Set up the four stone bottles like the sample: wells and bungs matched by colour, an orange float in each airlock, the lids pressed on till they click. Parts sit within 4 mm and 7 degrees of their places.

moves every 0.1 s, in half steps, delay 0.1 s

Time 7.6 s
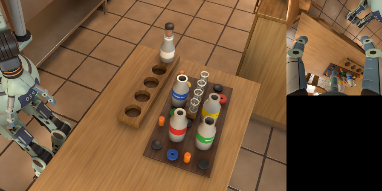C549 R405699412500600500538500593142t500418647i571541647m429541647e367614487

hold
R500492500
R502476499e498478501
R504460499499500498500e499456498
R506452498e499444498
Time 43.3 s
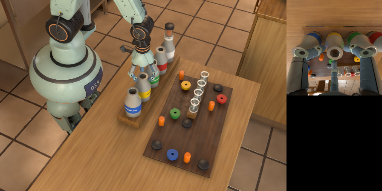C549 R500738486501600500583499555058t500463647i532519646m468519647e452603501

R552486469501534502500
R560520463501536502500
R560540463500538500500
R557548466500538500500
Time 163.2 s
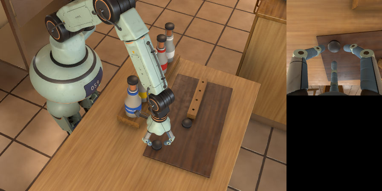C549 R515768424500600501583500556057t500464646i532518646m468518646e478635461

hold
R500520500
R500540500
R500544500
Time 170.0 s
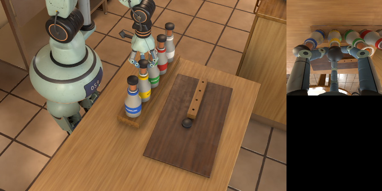C549 R500721486500600500583500556037t500476645i524514645m476514645e439600505

R499504498
hold
hold
R500500500t500521490i472483484m528484484
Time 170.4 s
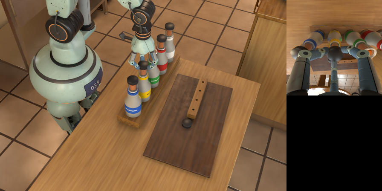C549 R500722485500600500583500556037t500475645i524514646m476514645e440600505

R500498500t500508497i489494496m510494496
Rt500499500i501500500m499500500
R500494500t500497500i502502500m498501500
R502476499t500496500i504502500m496502500
R507458495498498501500t500491500i506504500m494504500
R525458483500494500500t500491501m494504501
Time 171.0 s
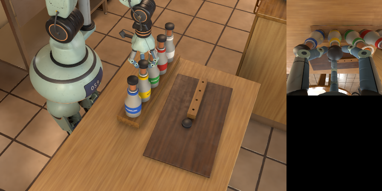C549 R501719485500600500583500556045t500471645i528516646m473515646e438599505

R547472469500488500500t500494501i503502501m497502501
R569504453500484500500
R581532445500480500500
R583550445500480500500
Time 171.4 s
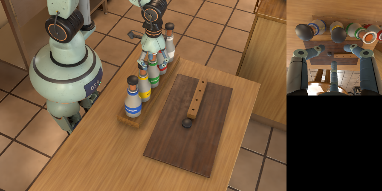C549 R512716477500600500577500564057t500464646i532519647m469518647e443601503

R579558446499478498500
R576562450499478498500
R574568450499480498500
R571572452497480499500
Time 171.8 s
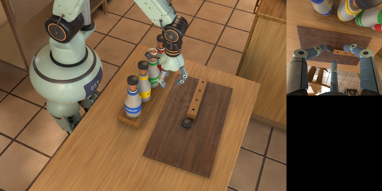C549 R529728466499600501565500576056t500464646i532519647m469518647e464610493

R568578455497480499500
R561584460499480498500
R554590464499480498500
R546598469499480498500
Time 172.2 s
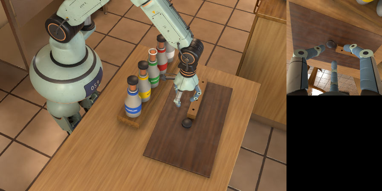C549 R543745456499600500553500585056t500464646i532519647m469518647e481624485

R535600476499484498500
R520584487499490498500
R509562496
R502534499499498498500
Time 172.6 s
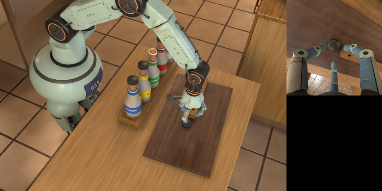C549 R549765452499600500544500590056t500464646i532519647m469518647e493640479

R500512500
hold
hold
R500520500
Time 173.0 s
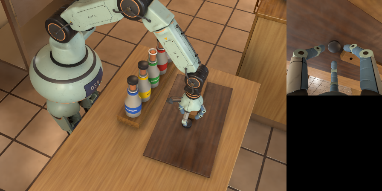C549 R549768452500600500544500590056t500464646i532519647m469518647e494642478

R500538500
R500542500
R501536502
R501524502
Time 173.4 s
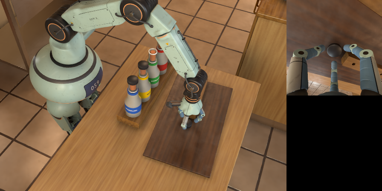C549 R549775452500600500544500590056t500464646i532519647m469518647e497647477

R498516501
hold
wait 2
Rt500506500i495496500m505497500
Rt500512500i489493500m511494500
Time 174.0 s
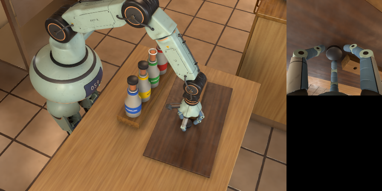C549 R549778452500600500544500590056t500464646i531519647m469518647e498649476

R500500500t500512500m511494500
Rt500503500i496497499m504498499
Rt500512495i483491492m516490492
Rt500523488i470483481m530483481
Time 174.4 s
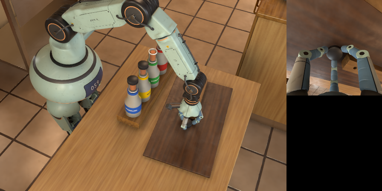C549 R549777452500600500544500590041t500472647i525515648m475515648e498649476

R502500499t500531482i463479473m537479473
Rt500530484i464479475m536480475
R500500500t500529484
Rt500528485i465477475
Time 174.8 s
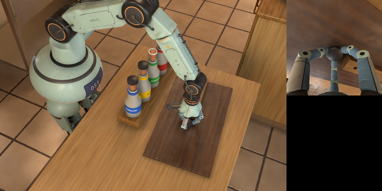C549 R549778452500600500544500590037t500474645i523515646m477513646e498649476

R500496500
R499478503499502498500
R496454506500504500500
R489428516500510500500
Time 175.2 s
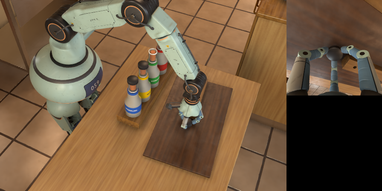C549 R549776452500600500544500590037t500474645i524514646m477514646e497647477

R481410528500516500500
R473404542500518500500
R468408551501518502500
R463414555501520502500
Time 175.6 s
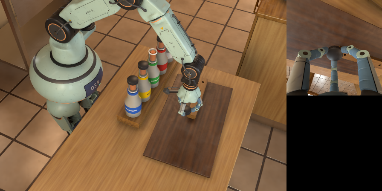C549 R546758458501600499553500585037t500474645i524514646m477514646e489633483

R462416558501520502500
R461420561503520501500
R458422564503520501500
R455426567501520502500
